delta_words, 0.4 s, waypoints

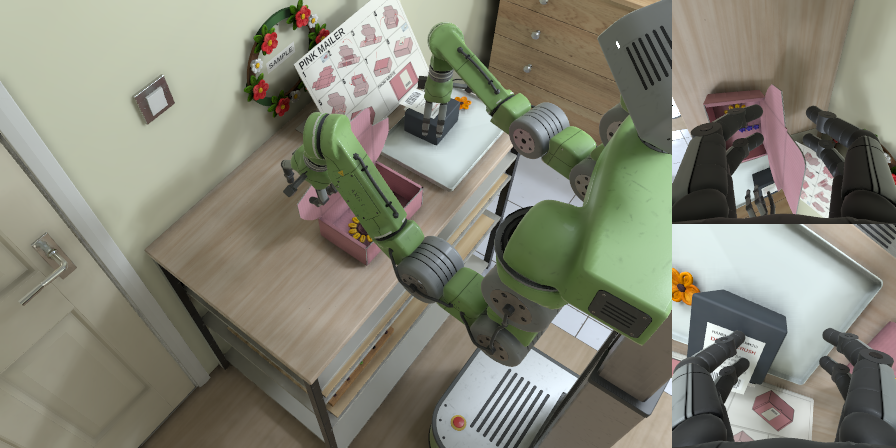R 174 1158 1134, -5 100 0, -20 -1 -98, 87, tips 18 -51 147, 18 52 147, -18 51 147, -18 -51 146. L -137 983 792, -25 91 33, -71 -41 58, 48, tips 19 32 147, 18 -32 147, -18 -32 146, -18 32 147. Base. Camera 1265, -6 82 57, 100 8 0

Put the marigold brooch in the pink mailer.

R right 55 down 2 away 82 tipaway 1 ccw 24 tipright 1 open 1t500500500i500501500m500500500r500500500 L right 0 open 1t500500500i500500500m500500500r500500500 B500500500
